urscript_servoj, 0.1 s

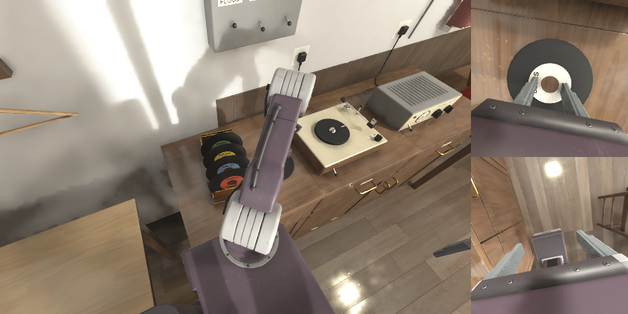R joints -12 34 83 0 63 12, 478 -99 217, 0 0 -100, 0 -100 0, 110. L joints 46 54 99 0 27 -51, 336 471 14, 0 0 -100, -9 -100 0, 50. Torso joints 777. Camera -29 67 779, 24 53 -81, 91 -41 0
servoj([-0.2088, 0.5896, 1.4505, -0.0005, 1.1023, 0.2089]) # right
rq_move(0) # right
servoj([0.7992, 0.9426, 1.7312, 0.0001, 0.4651, -0.8885]) # left
rq_move(140) # left
set_torso([0.777])

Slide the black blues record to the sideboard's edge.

servoj([-0.2110, 0.5921, 1.4453, -0.0013, 1.1057, 0.2113]) # right
servoj([0.7970, 0.9481, 1.7308, -0.0030, 0.4601, -0.8825]) # left
rq_move(139) # left
